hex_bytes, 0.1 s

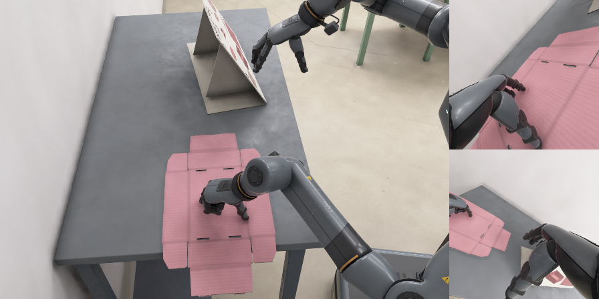R 121 602 859, 0 100 0, -99 0 14, 96, tips 17 -13 122, 29 106 124, 6 107 125, -18 107 121. L -32 831 589, -2 100 0, 95 2 -32, 69, tips 16 12 122, 29 -103 124, 6 -44 75, -13 -40 67. Base. Camera 845, -2 72 69, 100 3 0

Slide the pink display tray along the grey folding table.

8008008008008008000008008008008008008008008008008008008008628D67FB7FE7FF80F4BE800800800800800800800800800800800800800800800
